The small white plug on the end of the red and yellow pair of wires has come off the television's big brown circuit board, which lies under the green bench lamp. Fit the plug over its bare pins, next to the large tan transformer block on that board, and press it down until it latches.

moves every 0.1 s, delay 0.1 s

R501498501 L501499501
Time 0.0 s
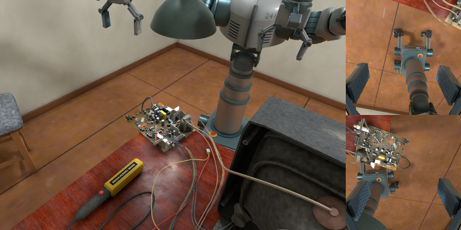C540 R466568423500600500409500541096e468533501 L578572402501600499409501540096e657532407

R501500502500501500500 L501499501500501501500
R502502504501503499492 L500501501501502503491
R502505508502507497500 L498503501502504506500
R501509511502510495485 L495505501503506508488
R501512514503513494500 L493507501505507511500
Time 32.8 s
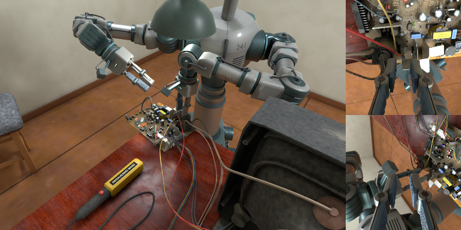C540 R484607411577558472446582519020e416594499 L519639422488599506437488577026e601601396

L533490499507497513503
L533491499507498512500
L531492499506498510500
L523494499504499507500
L515496500502500505500
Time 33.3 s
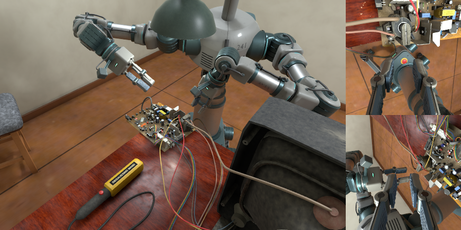C540 R484607411577558472446582519020e416594499 L534635420470594516438468572029e626609396

L507498501
L502498501501500500500
hold
hold
hold
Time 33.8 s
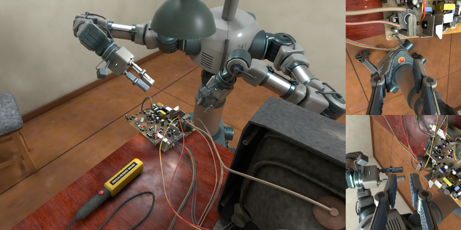C540 R484607411577558473446582519020e416594499 L537634420467593518439465571029e628610396

hold
L501499500
L500500500
hold
hold
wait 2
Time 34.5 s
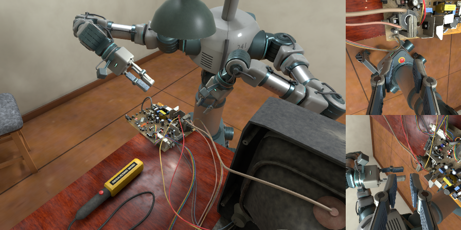C540 R484607411577558472446582519020e416594499 L536635420467593518439465571029e628610396

hold
hold
hold
hold
hold
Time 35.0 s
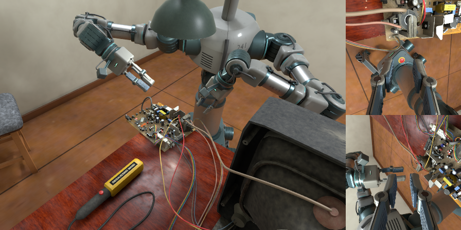C540 R484607411577558472446582519020e416594499 L536635420467593518439465571029e628610396

done
